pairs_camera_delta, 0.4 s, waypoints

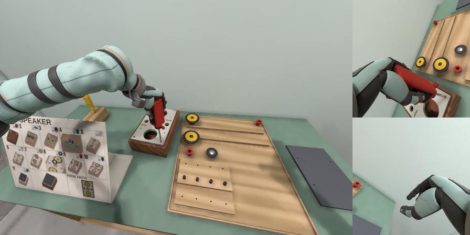R 535 -20 303, 15 48 87, 31 -85 42, 9, tips 13 24 104, 13 55 106, 5 37 62. L -67 -18 427, 0 73 68, -62 54 -57, 36, tips 14 -14 104, 17 -63 105, 3 -63 105. Base. Head 9 29. Camera 522, -4 -74 -67

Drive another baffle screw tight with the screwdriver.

R: position x=-1 y=-1 z=+0 grip=+1 thumb thumb_x=+0 thumb_y=-1 thumb_z=+0 index index_x=+0 index_y=+0 index_z=+0 middle middle_x=+0 middle_y=+0 middle_z=+0 | L: position x=+0 y=+3 z=+3 rotation rx=-0.2 ry=+0.0 rz=+0.1 grip=-16 thumb thumb_x=+2 thumb_y=-27 thumb_z=-7 index index_x=+1 index_y=+16 index_z=-4 middle middle_x=+1 middle_y=+13 middle_z=-4 | base forward=+0 left=+0 turn_left=+0.0
